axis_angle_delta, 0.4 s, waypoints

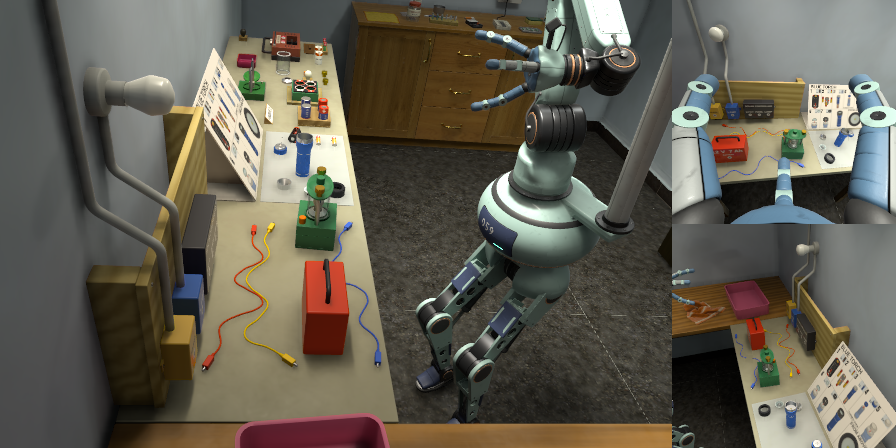R 304 54 522, 87 -49 -11, -48 -76 -43, 142, tips 0 -82 147, 71 41 147, -71 41 147. Base. Camera 1056 856 874, -40 -70 -59, -90 43 10

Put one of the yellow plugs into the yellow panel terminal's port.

position: 0.6 0.2 -0.1; rotation: -0.34 0.94 -0.06 0.3
base: 8.1 2.5 1.4
